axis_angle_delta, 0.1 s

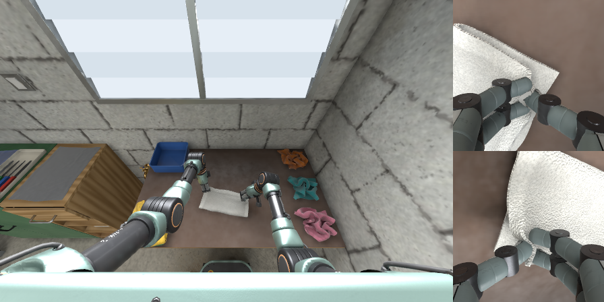R 469 -106 46, 6 33 -94, -17 93 32, 0, tips 0 -5 141, 12 9 145, -12 9 145. L 523 114 50, -16 -12 -98, 97 18 -18, 0, tips 0 4 142, 12 -5 144, -12 -5 144. Base. Head 0 50. Camera 131 0 857, 64 0 -77, 0 -100 0

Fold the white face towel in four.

right position: 0.8 -0.2 -0.8; rotation: -0.67 0.69 -0.27 1.9; thumb: 0.0 2.0 -1.3; index: 0.0 -2.0 -1.0; middle: 0.0 -2.0 -1.0
left position: 1.3 -0.1 -1.1; rotation: 0.26 -0.86 -0.44 1.8; thumb: 0.0 -2.3 -1.5; index: 0.0 1.9 -1.0; middle: 0.0 1.7 -0.9
base: 0.0 0.0 0.0
head: 0.0 -0.1
